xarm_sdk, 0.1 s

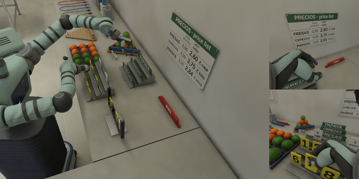R 382 298 87, -23 58 -79, 93 36 -1, 0, tips 13 32 104, 17 45 105, 3 45 105. L 679 234 274, 23 -60 -77, -93 -35 0, 24, tips 13 -21 104, 18 -58 106, 3 -57 105. Base. Camera 673 -721 922, 4 71 -70, 100 -1 5
right.set_servo_cartesian([382.3, 298.4, 86.5, -179.4, -38.2, 110.6])
right.set_gripper_position(3)
right.move_thumb(12.9, 31.8, 103.9)
right.move_index(16.9, 44.7, 105.1)
right.move_middle(3.4, 44.6, 105.3)
left.set_servo_cartesian([679.0, 234.0, 274.3, 179.9, -39.9, -69.2])
left.set_gripper_position(252)
left.move_thumb(13.0, -21.0, 104.2)
left.move_index(17.9, -57.8, 105.6)
left.move_middle(3.2, -57.2, 104.9)
base.move(0.0, 0.0, 0.0)

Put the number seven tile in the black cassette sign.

right.set_servo_cartesian([386.3, 289.6, 130.9, -179.4, -38.2, 110.5])
right.set_gripper_position(0)
right.move_thumb(14.0, 44.1, 99.4)
right.move_index(16.6, 36.6, 102.0)
right.move_middle(3.9, 40.6, 103.1)
left.set_servo_cartesian([678.7, 234.1, 274.4, 180.0, -39.9, -69.2])
left.set_gripper_position(251)
left.move_thumb(13.1, -20.4, 104.5)
left.move_index(17.5, -58.3, 105.2)
left.move_middle(3.2, -57.0, 105.0)
